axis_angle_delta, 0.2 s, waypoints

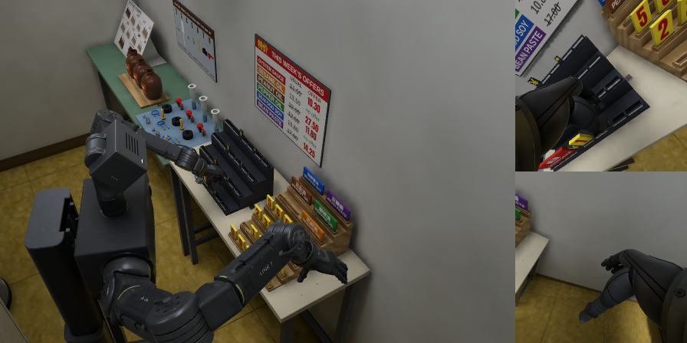R 528 -226 406, 0 0 -100, 100 0 0, 81, tips 13 -10 103, 18 89 104, 3 90 105, -11 90 102, -24 88 86. L 337 440 107, 1 1 -100, -93 -36 -1, 10, tips 13 -23 105, 13 -56 105, 6 -36 62, -8 -34 55, -18 -33 50. Base. Camera 251 -849 1344, 14 73 -67, 98 -19 0

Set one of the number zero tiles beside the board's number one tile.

right position: 0.0 0.0 0.0; rotation: 0.99 0.13 0.11 0.1
left position: 1.6 -7.2 0.5; rotation: -0.80 0.20 -0.57 0.7; gripper: 1.1; thumb: 0.0 0.1 0.0; index: 0.0 0.0 0.0; middle: 0.0 0.0 0.0; ring: 0.0 0.0 0.0; little: 0.0 0.0 0.0
base: 0.0 0.0 0.0
